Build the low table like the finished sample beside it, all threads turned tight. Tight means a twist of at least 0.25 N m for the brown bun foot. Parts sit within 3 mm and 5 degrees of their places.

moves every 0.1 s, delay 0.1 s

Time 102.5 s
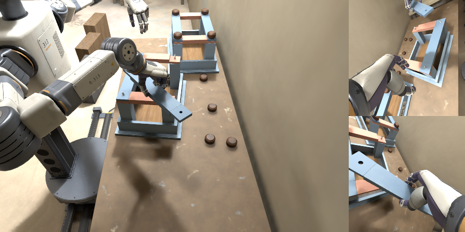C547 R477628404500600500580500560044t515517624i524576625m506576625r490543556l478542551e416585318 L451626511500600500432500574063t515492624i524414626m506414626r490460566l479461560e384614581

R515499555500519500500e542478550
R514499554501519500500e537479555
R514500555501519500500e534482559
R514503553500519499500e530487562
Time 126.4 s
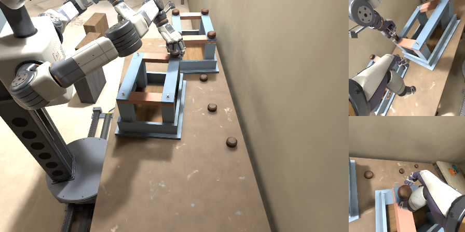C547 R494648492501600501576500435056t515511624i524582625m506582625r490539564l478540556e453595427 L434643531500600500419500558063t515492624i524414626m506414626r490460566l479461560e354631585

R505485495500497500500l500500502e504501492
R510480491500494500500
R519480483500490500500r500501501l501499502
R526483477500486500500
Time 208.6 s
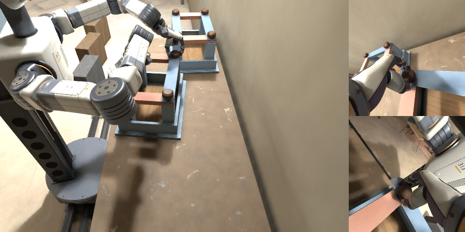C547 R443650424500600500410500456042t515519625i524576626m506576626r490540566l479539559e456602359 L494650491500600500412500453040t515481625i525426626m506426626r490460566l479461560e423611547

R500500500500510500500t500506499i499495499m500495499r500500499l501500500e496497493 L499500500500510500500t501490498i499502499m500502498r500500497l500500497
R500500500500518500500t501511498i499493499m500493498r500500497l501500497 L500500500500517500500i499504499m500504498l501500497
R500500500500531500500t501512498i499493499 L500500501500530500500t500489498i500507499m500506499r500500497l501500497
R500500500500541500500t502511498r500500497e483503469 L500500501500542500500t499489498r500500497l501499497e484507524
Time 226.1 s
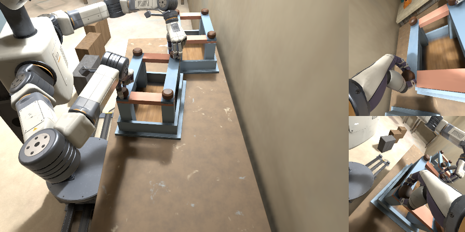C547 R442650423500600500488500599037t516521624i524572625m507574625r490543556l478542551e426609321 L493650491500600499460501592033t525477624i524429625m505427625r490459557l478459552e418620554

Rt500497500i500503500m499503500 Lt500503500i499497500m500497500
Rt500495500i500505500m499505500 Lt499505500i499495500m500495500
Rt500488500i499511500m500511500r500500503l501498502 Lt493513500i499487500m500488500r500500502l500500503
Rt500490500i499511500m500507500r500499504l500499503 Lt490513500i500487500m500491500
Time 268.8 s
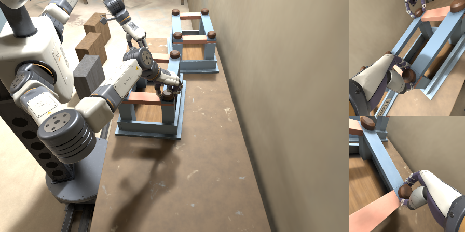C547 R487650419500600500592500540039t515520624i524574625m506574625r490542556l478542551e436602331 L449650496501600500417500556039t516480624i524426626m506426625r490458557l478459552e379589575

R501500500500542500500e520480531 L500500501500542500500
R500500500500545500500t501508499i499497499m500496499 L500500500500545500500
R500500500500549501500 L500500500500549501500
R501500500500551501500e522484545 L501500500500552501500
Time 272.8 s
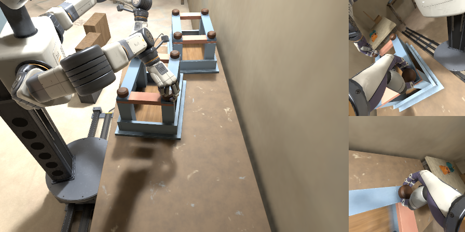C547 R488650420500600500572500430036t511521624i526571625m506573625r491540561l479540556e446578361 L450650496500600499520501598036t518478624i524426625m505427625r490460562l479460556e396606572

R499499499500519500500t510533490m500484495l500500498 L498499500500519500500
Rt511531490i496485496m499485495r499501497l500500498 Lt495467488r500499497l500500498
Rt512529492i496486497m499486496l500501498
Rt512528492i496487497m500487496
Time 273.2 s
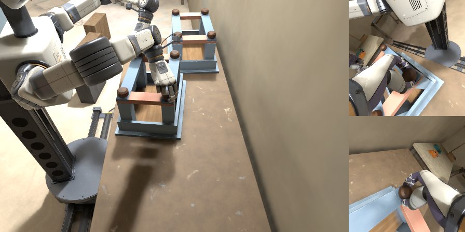C547 R488650420500600501549500413036t510521624i526571625m506573625r491540558l479540553e448578367 L450650496500600499546501589036t520478624i524426625m505428625r490460559l479460554e403607568

R499499499499503500500t512527493r500501499l500501499 L498500501501503500500t494467488r499499498l500499498
R499499499500510500500t512526493i497487497m500488497l500501499 L498500500501510500500e507498494
R499500500500515500500t511525493r500502499 L498499500500516500500t493467488
R500500500500511500500 L498499501500512501500
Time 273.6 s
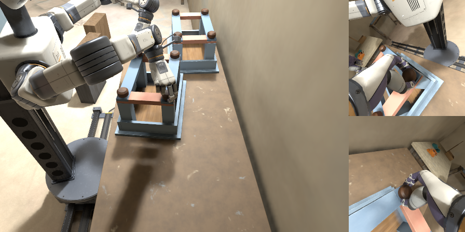C547 R488650419500600500544500410037t512520624i525572626m506573625r490541557l478542552e449578368 L450650496500600500551500586036t520478624i524426625m505428625r490458556l478459552e404607567

Lt491467488r500499499l500499500
R499499499500502500500t512527492i496486496m500487496
Rt512529492
L498500501500503500500
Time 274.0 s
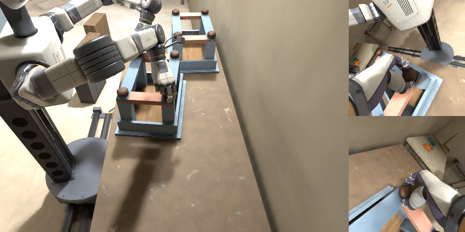C547 R488650420500600500536500407037t512520624i525571626m506573625r490543556l478542551e449578370 L450650496500600500559501581036t519478624i524426625m504428625r490458556l478458551e406607565

Rt512530491i497485496m500486495 L498500500500508500500t491467488
L498499500500512500500
Rt512531491 L498499501500510500500
R499499500i496485496 L498500501t490467488
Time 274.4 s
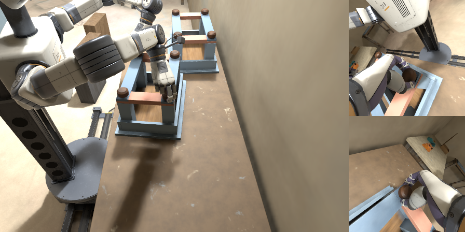C547 R488650419500600500536500407037t512520624i525571625m506573625r490543556l478542551e449578370 L450650495500600499565501576036t519478624i524426625m504428625r490457556l478458551e408607564

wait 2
Rt510522494i497489497m500490497 Lt493476493i498513497m502512496
Rt503507499i499497499m500497499 Lt498493498i500504499m501503499
Rt500499500i500501500m500501500 Lt501501500i500499500m500499500
Rt500497500i500503500m500503500 Lt500503500i500497500m500497500
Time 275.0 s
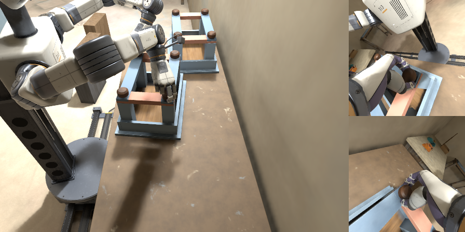C547 R488650419500600500536500407039t512519624i525572625m506573625r490543556l478542551e449578370 L450650495500600499567501574038t518479624i524425625m504427625r490457556l478458551e408608563

Rt500495500i500505500m500505500 L499500501501501500500t500506500i500495500m500495500r500500501
Rt502485500i500516500m500517500r500498503l500500503 Lt498516500i500485500m501485500r500503503l500500503
Rt502487500i499515500m500512500r500498506l501498505 L500500500t498514500i500490500m501485500r500502506l501502505
Rt502492500i499509500r500499504l500498503 Lt498509500m501491500r500501504l501503504
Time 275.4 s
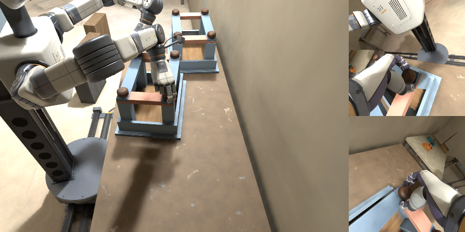C547 R488650419500600500535500406059t513510625i525583626m506584625r490542557l478542552e449578370 L449650496500600500568500573058t517490624i525416626m505417625r490459557l478458553e408608563

Rt501499500r500500503l501498505 Lt498501500m501499500r500500506l501502504
Rm500499500r500500502 Lt499499500i499500500l500500503
Rl501499504 Lr500500504
Rr500500502l500500502 Ll500500502
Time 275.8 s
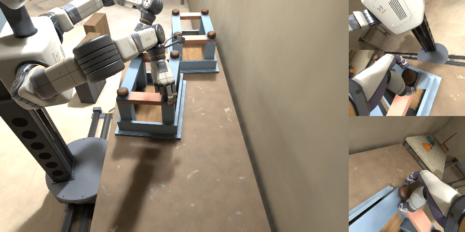C547 R488650419500600500535500406067t515506624i524588626m506588625r490541562l479539558e449578370 L449650496500600500568500573067t515494624i524413625m506412625r490460564l478460558e408608563

Rr500500502 L500499500r500500502
R500499500r500500502 Lr500500501
R500498500r500500502 L500498500
R500494500 L500494500e499493499
R499489500e495493500 L499488499
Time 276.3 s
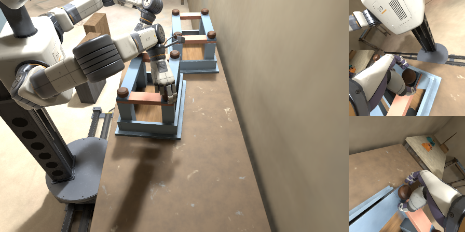C547 R488649419500600500535500406067t515506625i524588626m506587625r490541565l478539559e449578370 L449649496500600500568500573066t515494624i523413625m506413625r490460566l478461559e408607563

R496479500e492488499 L497479498
R493471501 L494471497
R489464502 L489464495
R485460502e481477500 L486461493
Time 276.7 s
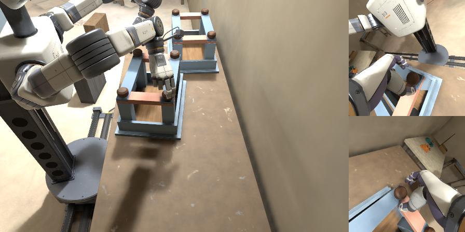C547 R486641420500600500535500406067t515506625i524588626m506587625r490541565l479539559e446574369 L448641495500600500568500573066t515494624i523413625m506413625r490460566l478461559e407603562

R483463502e478473503 L485463492
R484470503e483480502 L486470493
R489479503e490489501 L490479495
R494488501e494494500 L495488496
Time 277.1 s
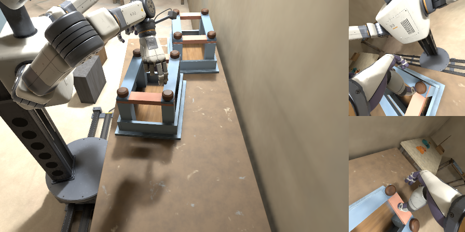C547 R479626421501600500535500406067t515506625i524588626m506587625r490541565l479539559e439564370 L442626492500600500568500573066t515494624i523413625m506413625r490460566l478461559e406596562

R498495500 L498494498
hold
hold
hold
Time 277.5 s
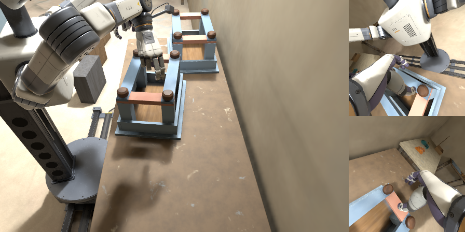C547 R478622421500600500535500406067t515506625i524588626m506587625r490541565l479539559e437563370 L440622491500600500568500573066t515494624i523413625m506413625r490460566l478461559e405594561

hold
hold
hold
hold
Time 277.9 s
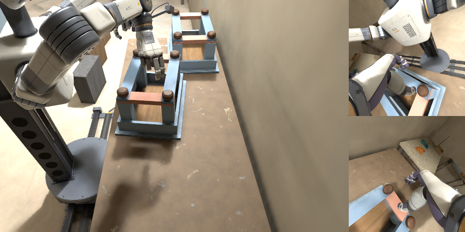C547 R478622421500600500535500406067t515506625i524588626m506587625r490541565l479539559e437563370 L441622491500600500568500573066t515494624i523413625m506413625r490460566l478461559e405594561

hold
hold
hold
hold
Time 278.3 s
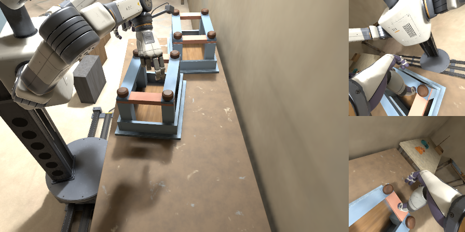C547 R478622421500600500535500406067t515506625i524588626m506587625r490541565l479539559e437563370 L440622491500600500568500573066t515494624i523413625m506413625r490460566l478461559e405594561

done
